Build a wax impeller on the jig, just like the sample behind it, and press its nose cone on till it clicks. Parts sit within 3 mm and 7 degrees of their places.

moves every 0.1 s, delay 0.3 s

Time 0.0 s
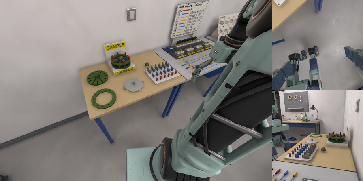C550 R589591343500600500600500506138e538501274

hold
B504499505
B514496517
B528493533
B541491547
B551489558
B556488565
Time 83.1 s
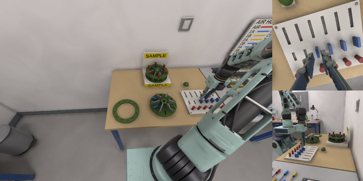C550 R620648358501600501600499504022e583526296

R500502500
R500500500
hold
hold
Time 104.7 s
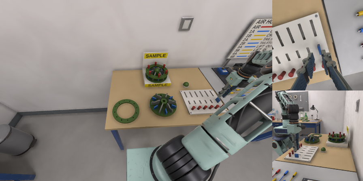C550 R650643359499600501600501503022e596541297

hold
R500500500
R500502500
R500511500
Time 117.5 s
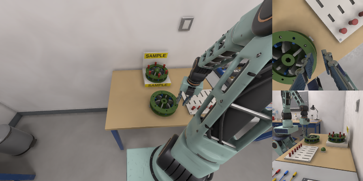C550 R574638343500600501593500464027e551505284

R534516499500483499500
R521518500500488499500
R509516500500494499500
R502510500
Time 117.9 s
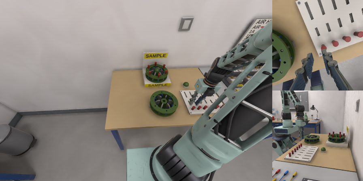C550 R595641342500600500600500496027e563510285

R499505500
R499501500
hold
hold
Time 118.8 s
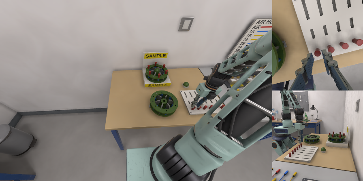C550 R599648343501600501600499505027e571514289

R500502500
hold
hold
hold
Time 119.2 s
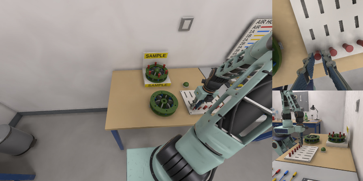C550 R599653342500600500600500505018e573516291

R500498500
R500489500
R500477500
R496466501
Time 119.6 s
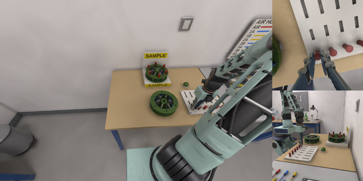C550 R599653342500600500600500505017e573516291

R490461503
R476466507
R461476511
R450487514
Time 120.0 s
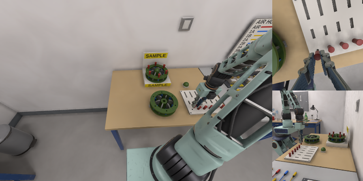C550 R598644343501600501600499505017e568512287

R446495514
R446499515
R445500515
R444500515
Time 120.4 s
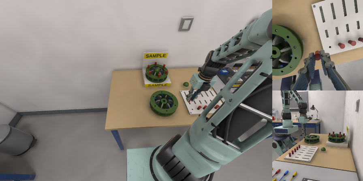C550 R583633347501600501600499505017e557507284

R444500515
R445501515
R450502514e493503512
R456504512
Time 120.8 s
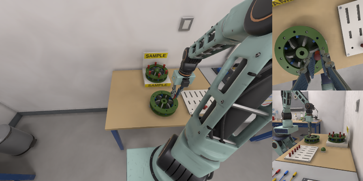C550 R559633354501600500600499505017e549506287

R465506510
R477508506
R487508503
hold
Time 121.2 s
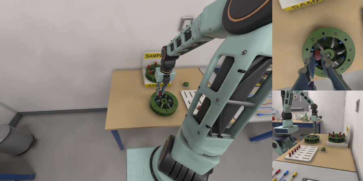C550 R537633360501600500600499505017e545507293

R499501501
hold
hold
R501505500
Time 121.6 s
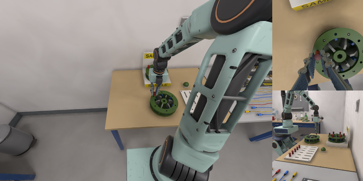C550 R531636361500600500600500505017e544508296

R501510500500500501500
R500512500
R500509500
R500505500
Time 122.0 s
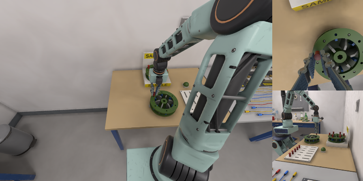C550 R531638362500600500600500505017e544509297

hold
hold
R500501500500500500515
R500501500500500500511
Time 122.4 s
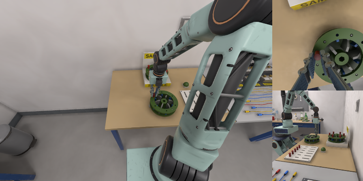C550 R531641362499600500600501505017e545510299

R500501500
hold
R500495500
R500485500
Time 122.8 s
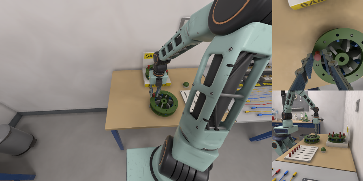C550 R531641362499600500600501505028e545510299

R508481499
R522484495
R538490491
R551495488
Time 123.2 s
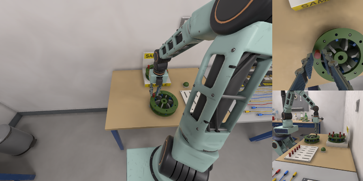C550 R531637362499600501600501505028e545509297

R559497487
R561499486
R561500486
R563500486500500499500e521503492
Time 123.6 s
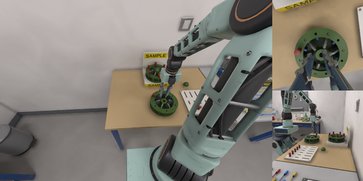C550 R549633357499600501600501505028e548506290

R562500486
R562500485
R561503486
R559509487
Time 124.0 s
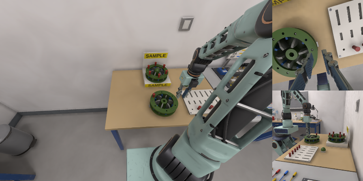C550 R576633351499600501600501505028e555507286

R550517489
R536526491
R519527496
R507522499
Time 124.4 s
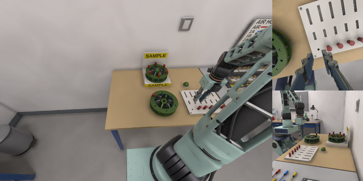C550 R602635345499600501600501505028e566510284

R501513500
R500506500
R500501500500500499500
hold
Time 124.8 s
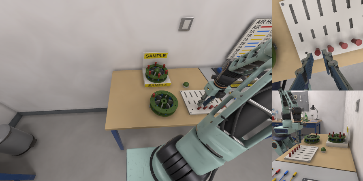C550 R610646343499600501600501505028e575516288

hold
R500508500
R500517500
R500517500
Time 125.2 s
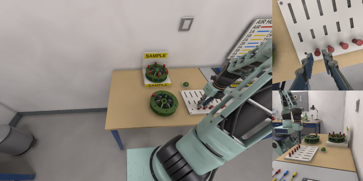C550 R610647343500600501600500505028e575516288

R500511500500500500472
R500505500
hold
hold
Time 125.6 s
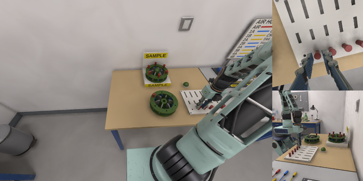C550 R610652343500600500600500505028e577519290

R500500500
hold
R500498500
R500488500
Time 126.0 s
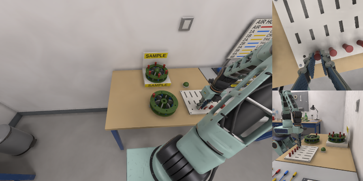C550 R610653343500600500600500505017e577519291

R499476500
R496462500e485484482
R490452500
R476457499
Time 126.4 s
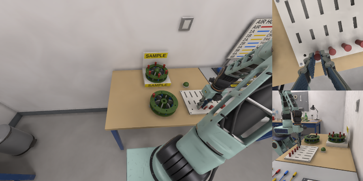C550 R610650343500600501600500505017e576518290

R461468499
R449481499
R443491499
R440498500
